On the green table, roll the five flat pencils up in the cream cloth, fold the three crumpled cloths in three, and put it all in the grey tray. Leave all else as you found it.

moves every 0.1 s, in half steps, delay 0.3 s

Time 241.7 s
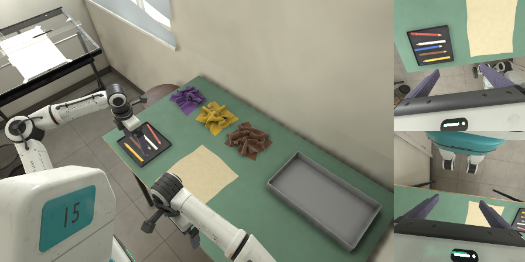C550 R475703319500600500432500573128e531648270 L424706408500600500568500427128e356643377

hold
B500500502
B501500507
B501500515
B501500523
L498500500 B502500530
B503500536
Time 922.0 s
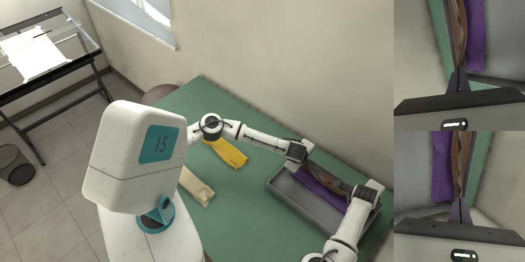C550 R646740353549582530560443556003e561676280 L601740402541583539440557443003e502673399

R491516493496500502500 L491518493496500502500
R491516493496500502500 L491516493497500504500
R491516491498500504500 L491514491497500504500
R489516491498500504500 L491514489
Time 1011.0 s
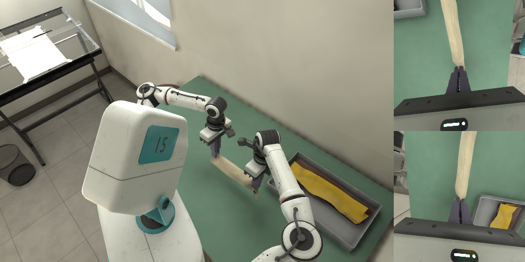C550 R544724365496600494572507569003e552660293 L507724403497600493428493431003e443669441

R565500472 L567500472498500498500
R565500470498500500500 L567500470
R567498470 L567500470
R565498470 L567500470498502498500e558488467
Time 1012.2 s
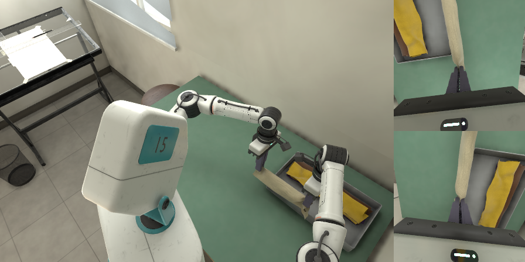C550 R587724346495600492572509568003e558663283 L550725384497599490427491432003e484666422

R546504478 L548504478
R544506481 L544506479
R538508483 L540506481
R531508488 L533506486
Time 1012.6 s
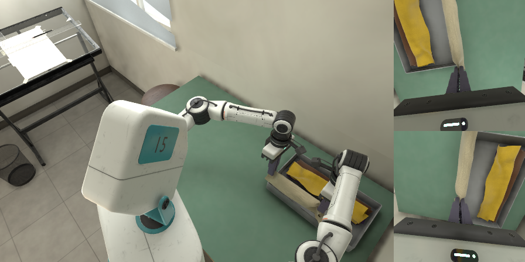C550 R598725340495600492572509568003e558664284 L561725379497599489427491432003e493667412

R523508491 L523508489
R515514494 L517516494
R512522497 L514522496500500498500
R510528499 L509528495
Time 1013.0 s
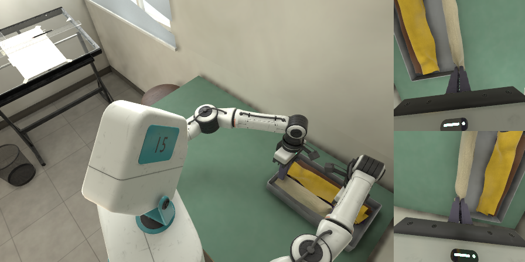C550 R606726336495600492573509568003e556667289 L570726375497599489427491432003e500668403

R506530499 L506530497
R504526500 L504526498
R502518500 L504518498
R500508500 L502510500
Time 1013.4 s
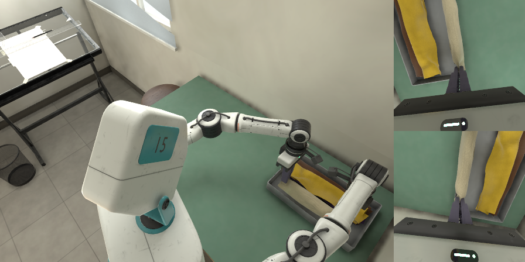C550 R609731335496600492573509568003e555670292 L573731374498599490427491432003e502670400

R500502500
R500500500500500500500
hold
hold
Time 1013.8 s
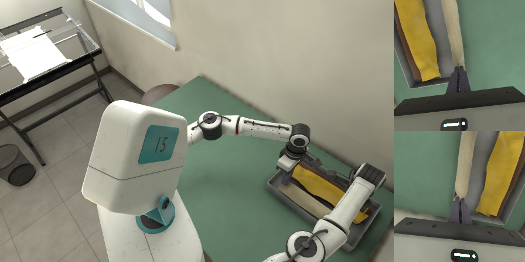C550 R610735335496600492572509568003e556672292 L574735374498599490427492432003e502673400

hold
hold
hold
hold
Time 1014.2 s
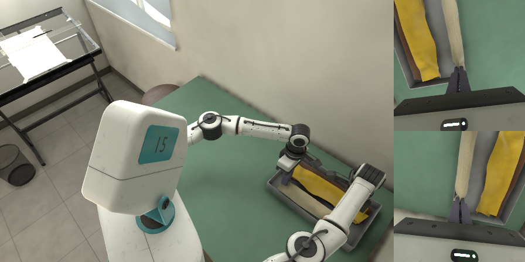C550 R610735335496600492573509568003e556672292 L574735374498599490427492432003e502673400

hold
R500504502 L502504502
R502510504 L504508503
R505516505 L504514503500500498500e500502502
R505520505500500498500 L504516503e500500502
R505520505 L504516503
R504518503502500500500 L504516502
